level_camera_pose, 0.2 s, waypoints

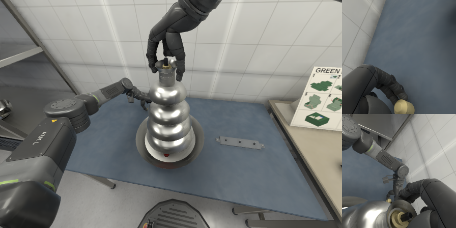R -15 146 292, -1 100 0, -77 -1 64, 65, tips 15 6 124, 24 86 126, 6 86 126, -10 41 63, -22 40 56. L -159 538 551, 0 100 0, -94 0 -34, 20, tips 15 -27 124, 24 -62 125, 6 -62 125, -10 -41 65, -21 -39 59. Base. Head 10 39. Camera 561, -2 73 68, 100 2 0
R496537323499600500423499564065t500500500i500500500m500500500r500500500l500500500 L460635388500600500406500466020t500500500i500500500m500500500r500500500l500500500 B500500500 E500500

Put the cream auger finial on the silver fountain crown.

R496534323499600500423499564065r500500502l500500502 L460632387500600500406500466005t501495499i499502500m500503499r500500497l501500498
